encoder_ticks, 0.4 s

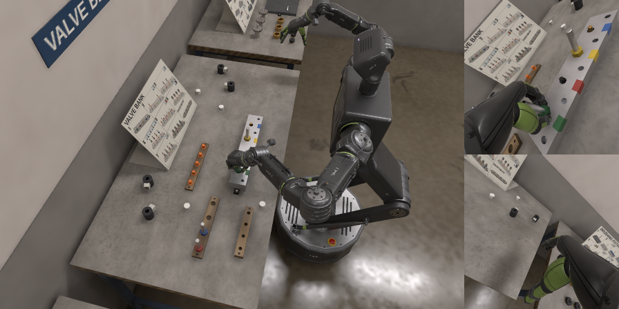R joints 107 105 -77 118 -89 82 -167, 333 -472 219, -1 0 -100, 100 0 -1, 96, tips 15 -12 123, 23 106 124, 6 106 125, -10 40 66, -21 39 60. L joints 116 69 -127 120 74 -41 27, 449 251 65, 1 2 -100, -87 50 0, 18, tips 18 -30 124, 24 -63 124, 6 -65 125, -10 -42 56, -22 -42 51. Torso joints 351. Base. Camera 282 1034 1212, 15 -59 -80, -97 -24 -1
3265,3245,1171,3387,1040,2986,146,96,15,-12,123,23,106,124,6,106,125,-10,40,66,-21,39,60,3369,2835,608,3415,2895,1577,2357,18,18,-30,124,24,-63,124,6,-65,125,-10,-42,56,-22,-42,51,351,0,0,2048

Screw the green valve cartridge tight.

3264,3244,1171,3387,1039,2985,147,96,15,-12,123,23,106,124,5,106,125,-10,40,66,-21,39,60,3218,2832,782,3263,3305,1515,1673,4,13,-53,116,22,-56,122,6,-55,121,-11,-43,56,-21,-41,51,352,0,0,2048
